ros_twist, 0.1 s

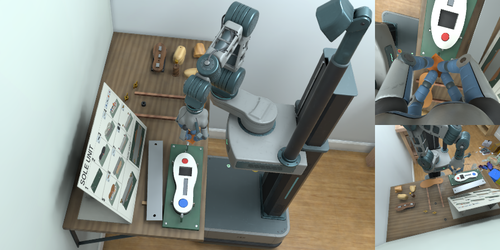R 327 150 142, 0 0 -100, 85 -53 0, 28, tips 0 -24 157, 13 0 152, 0 23 157, -13 0 152. Base. Camera 364 986 1357, -1 -58 -81, -100 -7 7

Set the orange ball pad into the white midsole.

twist: {linear: {x: 0.014, y: 0.187, z: -0.063}, angular: {x: 0.02, y: 0.03, z: 1.08}}
gripper: {position: 0.013}
thumb: {thumb_x: 0.000, thumb_y: 0.000, thumb_z: 0.000}
index: {index_x: 0.000, index_y: 0.000, index_z: 0.000}
middle: {middle_x: 0.000, middle_y: 0.000, middle_z: 0.000}
ring: {ring_x: 0.000, ring_y: 0.000, ring_z: 0.000}
cmd_vel: {linear: {x: 0.000, y: 0.000}, angular: {z: 0.00}}
